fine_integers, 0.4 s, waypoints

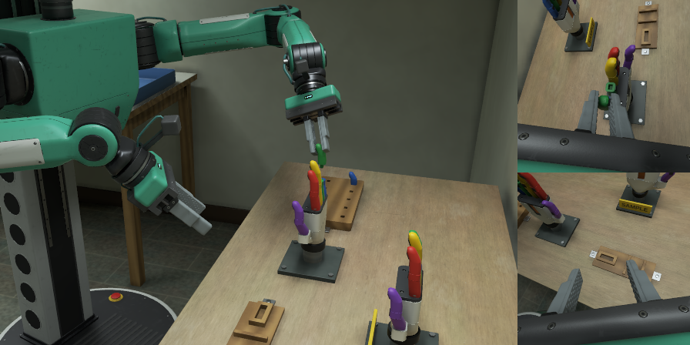R 662 -281 1007, 50 49 -71, 70 -71 0, 58. L 712 66 1025, 44 -53 -72, -90 -23 -37, 14. Base. Camera 1161 -931 1431, -47 79 -39, 86 51 1
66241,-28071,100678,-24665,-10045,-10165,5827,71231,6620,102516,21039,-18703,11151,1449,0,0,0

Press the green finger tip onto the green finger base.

66252,-28091,100662,-24667,-10048,-10164,5827,71973,4187,102066,21066,-18784,11214,0,-1,-14,0
